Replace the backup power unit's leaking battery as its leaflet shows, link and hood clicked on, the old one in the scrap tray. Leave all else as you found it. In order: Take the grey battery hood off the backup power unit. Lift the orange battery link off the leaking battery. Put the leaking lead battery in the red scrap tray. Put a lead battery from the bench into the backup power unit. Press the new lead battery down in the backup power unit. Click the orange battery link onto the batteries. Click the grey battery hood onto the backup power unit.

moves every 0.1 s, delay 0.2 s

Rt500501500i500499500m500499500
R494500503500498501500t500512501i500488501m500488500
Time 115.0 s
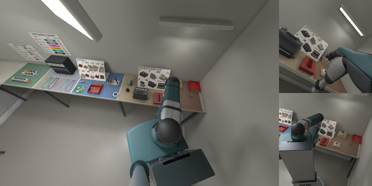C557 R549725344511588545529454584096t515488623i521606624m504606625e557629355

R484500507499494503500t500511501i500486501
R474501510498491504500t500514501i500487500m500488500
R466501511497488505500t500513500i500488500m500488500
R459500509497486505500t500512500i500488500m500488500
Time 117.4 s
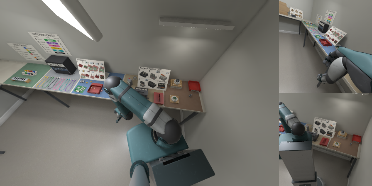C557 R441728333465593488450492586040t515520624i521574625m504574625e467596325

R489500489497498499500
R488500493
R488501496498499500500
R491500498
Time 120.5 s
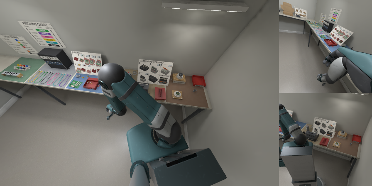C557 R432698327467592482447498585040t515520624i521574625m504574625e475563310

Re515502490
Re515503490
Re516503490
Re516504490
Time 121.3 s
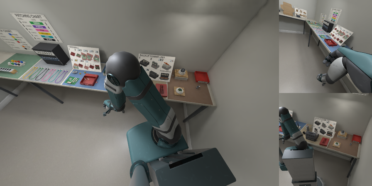C557 R432679327467592482447498585040t515520624i521574625m504574625e488547302

Re518507489
Re518508489
Re518509489
Re518510489
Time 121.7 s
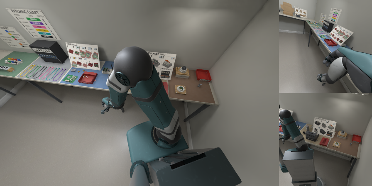C557 R432669327467592482447498585040t515520624i521574625m504574625e497541296

Re518511489
Re518511489
Re517512489
Re517513490
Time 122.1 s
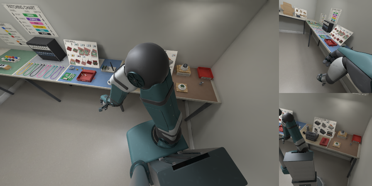C557 R432661327467592482447498585040t515520624i521574625m504574625e503536293

Re517514490
Re516513490
Re513512492
Re510510494
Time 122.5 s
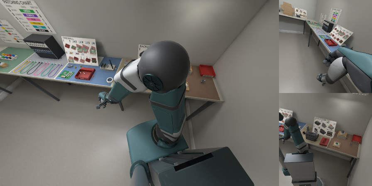C557 R432652327467592482447498585040t515520624i521574625m504574625e511533288

R500501500e509510494
Re508509495
Re507508495
Re506507496
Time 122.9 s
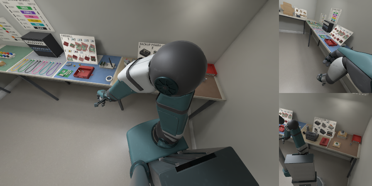C557 R432646327467592482447498585040t515520624i521574625m504574625e516532285

hold
Re504505497
hold
Re503504498
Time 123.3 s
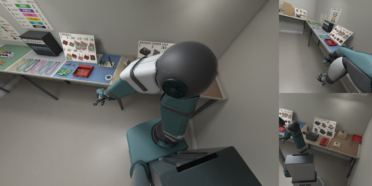C557 R432643327467592482447498585040t515520624i521574625m504574625e519532283

hold
hold
hold
hold
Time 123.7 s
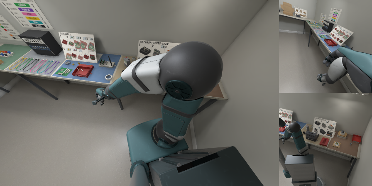C557 R432641327467592482447498585040t515520624i521574625m504574625e520532282

B501500496
B505500486
B510500474
R500501502 B514500462
B518499451
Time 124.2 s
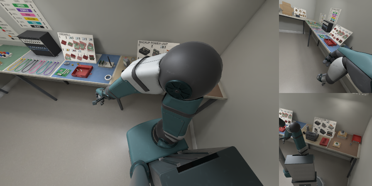C557 R432641328467592482447497585040t515520624i521574625m504574625e520532283

B521499441
R500500501 B524499435
B526498430
R501500501 B527498425
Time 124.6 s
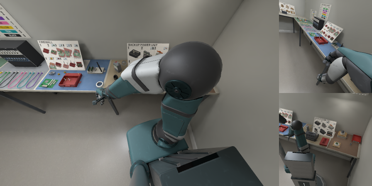C557 R432641328467592482447498585040t515520624i521574625m504574625e520532283

B528498424
B528498425
B527498427
B525498432
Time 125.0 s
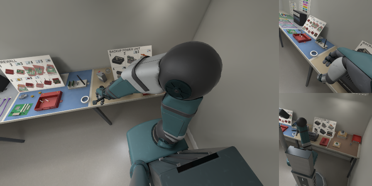C557 R432641328467593482447498585040t515520624i521574625m504574625e520532283

B522498438
B519499447
R500500499 B516499458
B512499468
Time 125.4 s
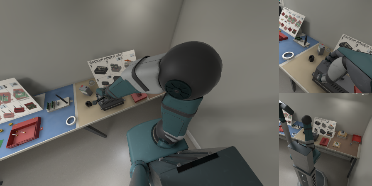C557 R432641328467593482447498585040t515520624i521574625m504574625e520532282

B508499479
B504499491
R500499499
hold
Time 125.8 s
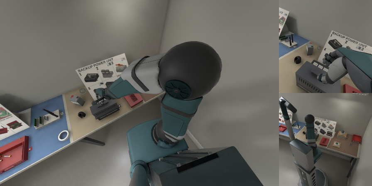C557 R432642327467592482447498585040t515520624i521574625m504574625e520532282

hold
hold
R501509500499501499500t500505500i500496500m500496500 B500500500
R501519499498501499500
